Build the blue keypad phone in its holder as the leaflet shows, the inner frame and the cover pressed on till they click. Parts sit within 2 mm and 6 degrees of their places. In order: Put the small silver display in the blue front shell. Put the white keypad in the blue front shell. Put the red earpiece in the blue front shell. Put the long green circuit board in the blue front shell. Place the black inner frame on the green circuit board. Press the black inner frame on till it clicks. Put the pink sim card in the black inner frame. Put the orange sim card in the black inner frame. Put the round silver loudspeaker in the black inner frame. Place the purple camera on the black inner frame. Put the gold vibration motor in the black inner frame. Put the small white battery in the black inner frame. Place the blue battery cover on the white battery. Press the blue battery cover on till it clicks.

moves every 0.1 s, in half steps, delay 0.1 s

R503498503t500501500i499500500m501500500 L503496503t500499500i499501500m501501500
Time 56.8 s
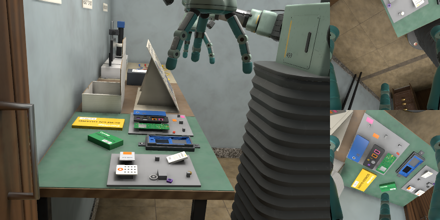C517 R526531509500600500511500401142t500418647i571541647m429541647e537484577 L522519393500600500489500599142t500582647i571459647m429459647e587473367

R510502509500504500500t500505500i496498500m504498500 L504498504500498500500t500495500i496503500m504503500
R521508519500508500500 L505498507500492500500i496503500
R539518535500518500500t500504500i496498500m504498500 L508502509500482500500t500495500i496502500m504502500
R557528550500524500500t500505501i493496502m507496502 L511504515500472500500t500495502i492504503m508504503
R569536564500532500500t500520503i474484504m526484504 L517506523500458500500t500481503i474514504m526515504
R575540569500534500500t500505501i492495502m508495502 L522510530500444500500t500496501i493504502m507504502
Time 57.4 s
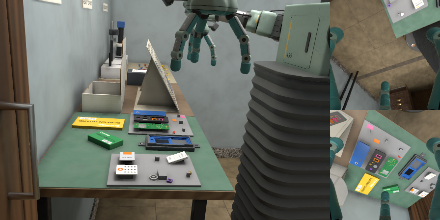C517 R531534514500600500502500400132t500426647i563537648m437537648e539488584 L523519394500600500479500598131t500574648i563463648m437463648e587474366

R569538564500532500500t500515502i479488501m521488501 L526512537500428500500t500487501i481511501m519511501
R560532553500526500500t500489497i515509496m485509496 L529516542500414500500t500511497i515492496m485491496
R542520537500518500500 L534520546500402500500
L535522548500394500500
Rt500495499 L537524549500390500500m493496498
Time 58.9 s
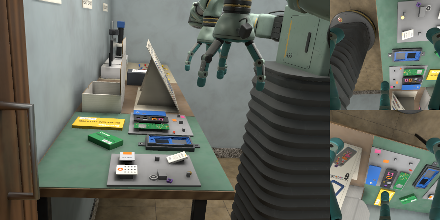C517 R544541525500600500482500402135t500424647i565538647m435538647e543495594 L542533421500600500423500436135t500576646i565463647m435462647e580495367

L538522550500388500500
L537522552500390500500e469540523
L536522550500392500500e472530523
L534520546500400500500e473522524
L531518541500410500500e477520520
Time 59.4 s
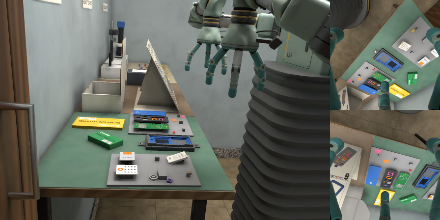C517 R544541525500600500482500402135t500424647i565538647m435538647e543495594 L549538431500600500488500401135t500576646i565463647m435462647e574502371

L528514535500424500500e481514515
L523512528500438500500e483514517
L518508522500454500500e487512512
L511504515500468500500e491510508
L508502509501480499500
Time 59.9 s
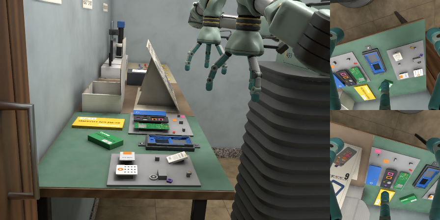C517 R544541525500600500482500402135t500424647i565538647m435538647e543495594 L553541437500600500535500406135t500576646i565463647m435462647e571505374

hold
hold
L503498500500500500500
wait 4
R504498501 L504496501
R504496501
hold
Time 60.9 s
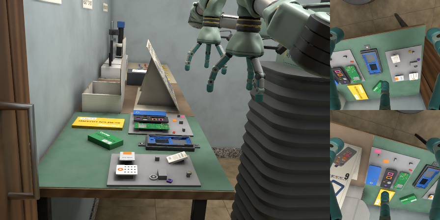C517 R544541525500600500482500402135t500424647i565538647m435538647e543495594 L554541438500600500540500408135t500576646i565463647m435462647e571505374

hold
hold
hold
B501505499
B504517496
B509533492
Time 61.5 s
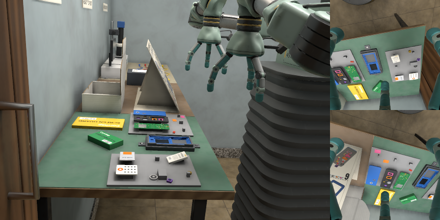C517 R544541524500600499482499402135t500424647i565538647m435538647e543495592 L553541437500600499539499408135t500576646i565463647m435462647e570505372

B512544489
B513548489
B511544490
B508532493
B504515496
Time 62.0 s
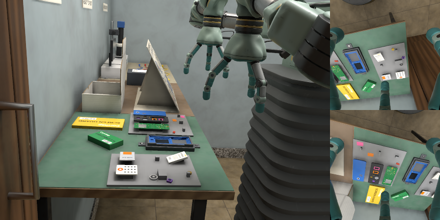C517 R541541502500600501479501402135t500424647i565538647m435538647e543495574 L548542415500600501537501407135t500576646i565463647m435462647e562505353

hold
hold
hold
hold
hold
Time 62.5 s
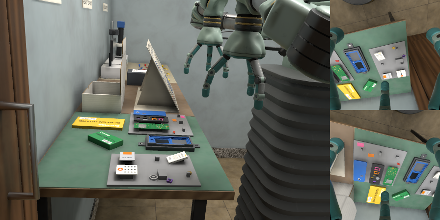C517 R542541506500600499478499402135t500424647i565538647m435538647e543495574 L548541419500600499536499407135t500576646i565463647m435462647e562505353

hold
hold
hold
hold
hold
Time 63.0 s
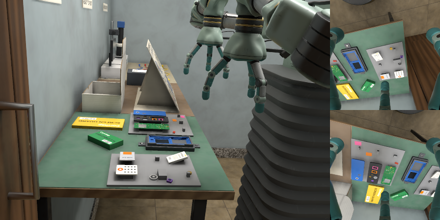C517 R541541504500600500478500402135t500424647i565538647m435538647e543495573 L548541417500600500536500407135t500576646i565463647m435462647e562505353

hold
hold
hold
Rt500499500
Rt500497500i503501500m497501500
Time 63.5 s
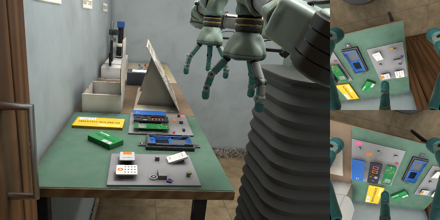C517 R541541504500600500478500402136t500424647i565538647m435538647e543495573 L548541417500600500536500407135t500576646i565463647m435462647e562505353

Rt500495500i505503500m495503500
Rt500495500i505503500m495503500
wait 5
Lt500501500i501499500m499499500
Lt500503500i503498500m497498500
Lt500505500i504497500m495497500
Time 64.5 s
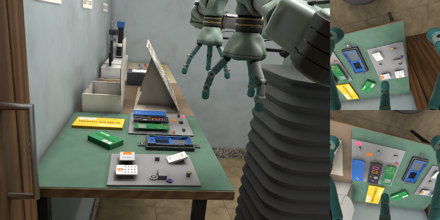C517 R541541504500600500478500402142t500418647i571541646m429541646e543495573 L548541417500600500536500407138t500577646i567462646m434462647e562505353

Lt500505500i504497500
Lm497499500
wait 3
R503508503500494500500t500505500i496498500m504498500 L500500500500502500500t500494500i496503500m504502500
R503522505500486500500t500512500i489494500m511494500 L496502502500504500500t500487500i489506500m511506500
R503546511500474500500t500512500 L489506503500508500500t500487500i490506500
R502564515500464500500t500510500i490494500m510494500 L482510505500510500500t500490500i490506500m509505500
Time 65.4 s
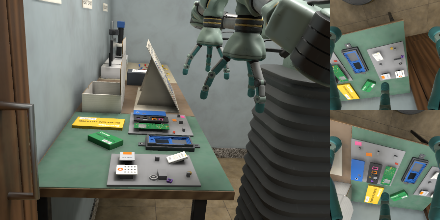C517 R541544505500600500484500401128t500428647i562536647m438536647e543496574 L547542417500600500535500406127t500571646i562464647m438464647e562505353

R504578520500456500500t500506500i490494500m510494500 L475516507500516500500t500494500i490506500m509505500
R503582521500452500500t500505500i490494500m510494500 L466520508500520500500t500496500i490506500m510505500
R504584520500450500500t500505500i490494500m510494500 L457526510500526500500t500496500i490506500m509505500
R504582520500452500500t500506500i490494500m510494500 L450530511500532500500t500494500i490506500m509505500
R505568515500460500500t500507500i490494500m510494500 L441534512501536501500t500492500i490506500m509506500
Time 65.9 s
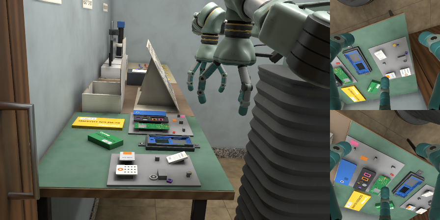C517 R541559508500600500513500401103t500437647i550529647m450529647e546505578 L541546418501600500523500403103t500563647i549471647m449471647e560506355

R505552512500470500500t500508500i490494500m510494500 L438538512501538501500t500492500i490506500m510506500
Rt500509500i490494496m510494496 L436540512500538503500t500491500i490506495m510506498
R503512503t500509500i490494492m510494492 L434540514499538501500t500492500i490506491m510506494
Rt500509500i489494488m511494488 L434540514499540501500t500492500i494503494m510506490
R503500500500498500500t500509498i490494489m510494489 L434540514501540501500t500491498i496502494m505503494
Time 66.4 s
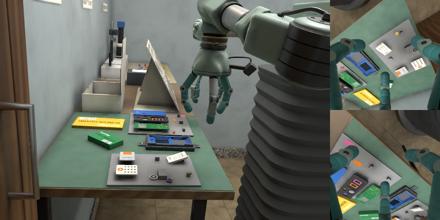C517 R542567510500600500529500404070t500449647i534519642m466519642e548508580 L528554421501600500497500400071t500551647i534481641m464480644e556508360

Rt500512493i490495493m510495493 L434540514501540501500t500488493i498501497m503502495
Rt500512489i491495497m509495497 L434540514501540501500t500488491
Rt500512488i491495499m509495499 L434540514500540503500t500489499i489506495m512506494
Rt500511492i489494500m511494500 L434540514500540503500t500501501i500500499m500500499
Rt500509496i494496500m506496500 L434540514500538503500t500499498i500501500m500499500
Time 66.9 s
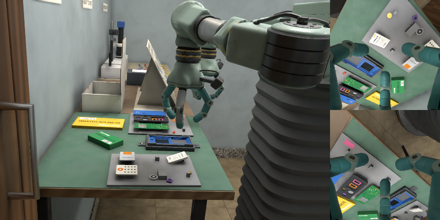C517 R542567510500600500530500405037t500467635i520512633m480512633e548508580 L514562424501600500470500405048t500535641i527484635m473485635e552510366

Rt500507499i496497500m504497500 L434540514500538500500t500491494i492505496m508505496
Rt500505500i497498500m503498500 L434538514500540500500t500499496i503498501m497498501
Rt500504500 L434538514500540500500t500502498
Rt500507500 L434538514500540503500m493496503
L436540512500540503500
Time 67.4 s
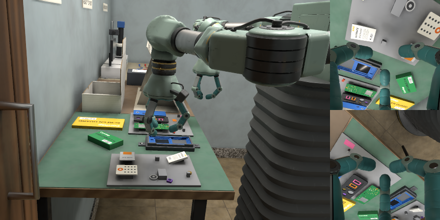C517 R542567510500600500530500405020t500477633i513508633m487508633e548508580 L500570427501600500445501416051t500534637i529483636m471483636e547511375

Rt500506500 L437538511500538503500
Rt500501499i499500499m501500499 L440536511501536501500t500499499
Rt500503497i495497496m506497496 L448532510501532501500
Rt500503500i500500499m500500499 L454528510501528501500t500500501
Rt500504498i496497497m504497497 L464522508500522503500t500501501
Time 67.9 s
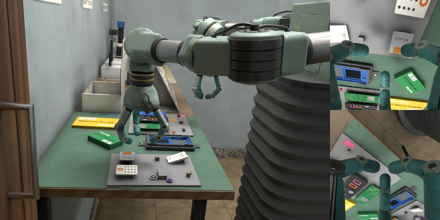C517 R542567510500600500530500405011t500483631i511506631m490506631e548508580 L488578429501600501426501433054t500535636i531482636m470482637e543514386

Rt500507497i492496495m507496495 L472518504499518501500
Rt500500501i502501502m498501502 L482512502499512501500
L487506502500508500500
hold
hold
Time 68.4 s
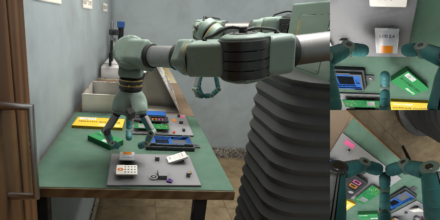C517 R542567511500600500530500405010t500486632i511506632m489506632e548508580 L482582430500600500419500441055t500536637i531482636m470482637e541514391

hold
L503498500
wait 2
L504504498499502501500
L504512498
L503522497
L503526497
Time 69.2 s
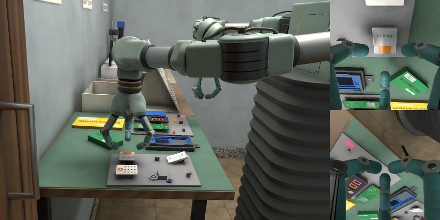C517 R542567511500600500530500405013t500486633i512507633m488507633e548508580 L482584430500600500419500442055t500536637i531482636m470482637e541516392

L503526497
L504524498
L503520497
L503514500
hold
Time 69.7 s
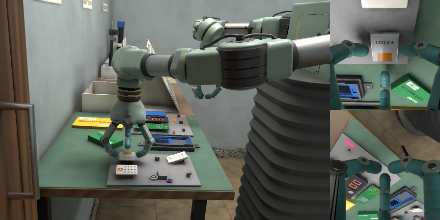C517 R542567511500600500530500405013t500486633i512507633m488507633e548508580 L482589430500600500419500442055t500536637i531482636m470482637e541519393

L503502500
hold
Lt500498498i496502496m503502496
Lt500491496i495503498m505503498
L504496498t500497498i497502499m503502499
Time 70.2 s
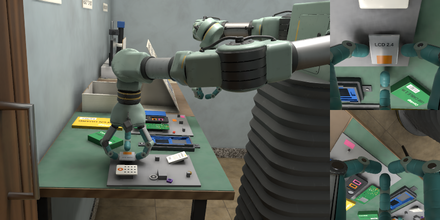C517 R542567511500600500530500405013t500486633i512507633m488507633e548508580 L482590430500600500419500442047t500531634i527484634m473484634e541519393

Lt500500499i498501498m502501498
Lt500504502i502499500m502501498
Lt500503502
Lt500501500i498501499
Lt500497498i495503497m503502498
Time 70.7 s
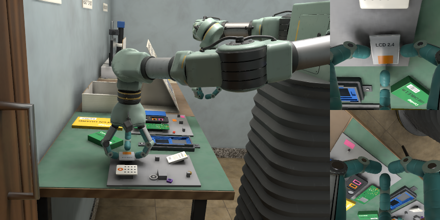C517 R542567511500600500530500405013t500486633i512507633m488507633e548508580 L482589430500600500419500442047t500534635i527484633m475485633e542519393

Lt500496497i498502499m503502500
Lt500494498i496503500m503502500
Lt500500499i500500501m500500501
Lt500500499i497502499m501501499
Li497502498
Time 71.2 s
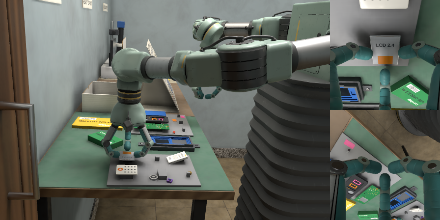C517 R542567511500600500530500405013t500486633i512507633m488507633e548508580 L482589430500600500419500442041t500531633i525485633m478487632e542519393

Lt500498499m502501499
hold
hold
L503490500i498502499
L503484500
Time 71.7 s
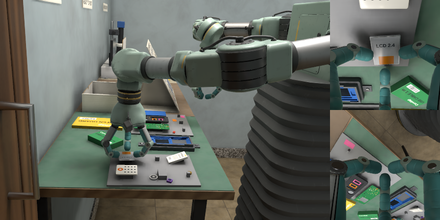C517 R542567511500600500530500405013t500486633i512507633m488507633e548508580 L482589430500600500419500442039t500531633i523486632m479488631e542519393

L504474498
L504466498500502500500
L510466504500510500500
L516470512500522500500
L528480525500542500500
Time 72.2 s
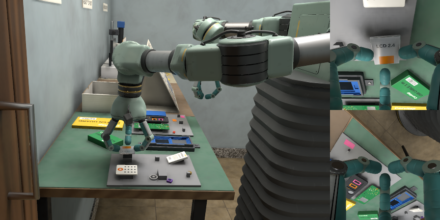C517 R542567511500600500530500405013t500486633i512507633m488507633e548508580 L483584431500600500416500446038t500531633i523486632m479488631e541516391

L538488536500560500500
L548494545500576500500
L555498552500586500500
L558498555501590499500
L560498556501592499500
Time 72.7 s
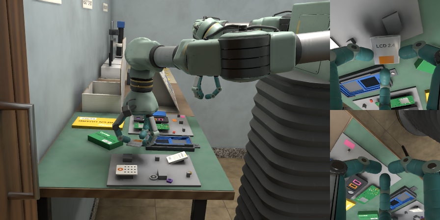C517 R542567511500600500530500405013t500486633i512507633m488507633e548508580 L492583441500600500400500498038t500531633i523486632m479488631e541513390

L558496555501594499500e498494509
L560496556500594500500e497496513
L559496557501594501500
R501496499 L557498556500592500500i499503499
L554498551500586500500
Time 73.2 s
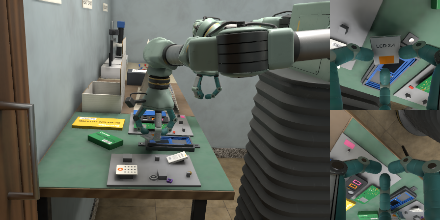C517 R542567511500600500530500405013t500486633i512507633m488507633e548508580 L503583451500600500416500554038t500531633i523486632m479488631e540512392

L549498544500576500500
L537498533501558499500
L527496524501540499500
L516498512501522499500
hold
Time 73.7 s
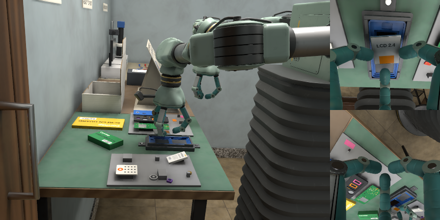C517 R542567511500600500530500405013t500486633i512507633m488507633e548508580 L509583458500600500443500582039t500531633i523486632m479488631e539510396

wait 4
L503496497
L501496496
hold
hold
hold
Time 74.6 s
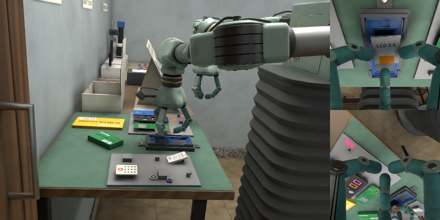C517 R542567511500600500530500405013t500486633i512507633m488507633e548508580 L510583458500600500444500583039t500531633i523486632m479488631e539510395

L501504496499504489500
L497512495500508476500
L495518493502510464500
L494520495503510463500
L497516495505506473500
